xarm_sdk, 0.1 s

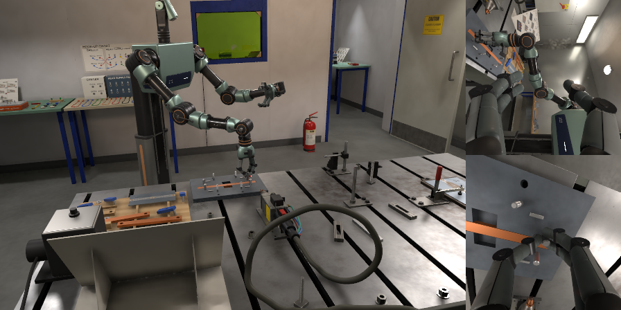R 601 -160 53, 3 2 -100, 53 85 3, 0, tips 0 -10 145, 12 6 147, -12 10 147. L 547 144 370, -6 -100 -4, -7 -3 100, 64, tips 0 41 146, 12 -40 147, -12 -40 147. Base. Camera 1267 -1540 707, -44 83 -34, 89 46 -4
right.set_servo_cartesian([601.1, -160.0, 53.5, 178.0, 0.5, 148.2])
right.set_gripper_position(1)
right.move_thumb(0.0, -9.7, 145.2)
right.move_index(11.5, 5.5, 146.6)
right.move_middle(-11.5, 9.6, 146.5)
left.set_servo_cartesian([546.6, 144.4, 370.2, 92.3, -4.0, -3.8])
left.set_gripper_position(432)
left.move_thumb(0.0, 41.2, 145.7)
left.move_index(11.5, -39.9, 146.6)
left.move_middle(-11.5, -39.9, 146.6)
base.move(0.0, 0.0, 0.0)

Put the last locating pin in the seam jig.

right.set_servo_cartesian([600.8, -160.0, 49.4, 178.0, 0.5, 148.2])
right.set_gripper_position(0)
right.move_thumb(0.0, -6.3, 143.7)
right.move_index(11.5, 4.4, 145.6)
right.move_middle(-11.5, 6.2, 145.5)
left.set_servo_cartesian([546.7, 144.6, 370.1, 92.2, -3.9, -3.8])
left.set_gripper_position(431)
left.move_thumb(0.0, 40.7, 145.3)
left.move_index(11.5, -39.7, 146.8)
left.move_middle(-11.5, -39.7, 146.8)
base.move(-0.1, 0.0, 0.0)
